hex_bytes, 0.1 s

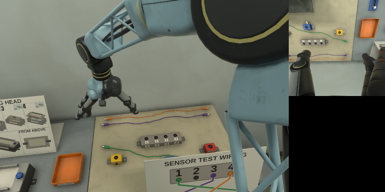R -153 550 490, 0 100 0, -100 0 -3, 152, tips 0 -93 176, 30 122 160, 0 90 178, -30 122 160. Base. Camera 1719, -3 69 72, 100 4 0

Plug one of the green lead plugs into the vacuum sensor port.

80A7A38278197E08560568008298018008008008007CD800800800800800800800
